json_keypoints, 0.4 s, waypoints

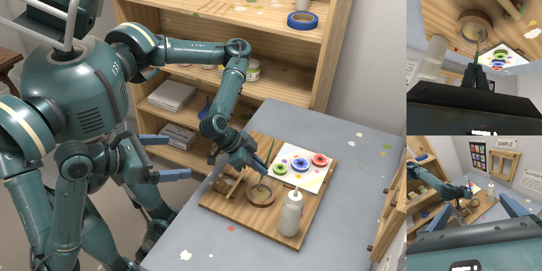R 397 -78 1171, 51 77 -38, 84 -54 3, 110. L 512 182 944, 64 27 -72, -38 92 0, 8. Base. Camera 753 -504 1726, -40 62 -67, 85 52 -3
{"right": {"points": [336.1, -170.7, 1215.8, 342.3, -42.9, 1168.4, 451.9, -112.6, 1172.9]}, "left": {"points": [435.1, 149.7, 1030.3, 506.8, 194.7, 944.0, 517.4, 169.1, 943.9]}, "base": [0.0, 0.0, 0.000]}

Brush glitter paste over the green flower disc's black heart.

{"right": {"points": [336.2, -170.9, 1215.7, 342.4, -43.1, 1168.2, 452.0, -112.9, 1172.7]}, "left": {"points": [435.8, 127.1, 1030.3, 508.6, 169.0, 944.1, 516.4, 150.1, 943.9]}, "base": [0.0, 0.1, 0.000]}
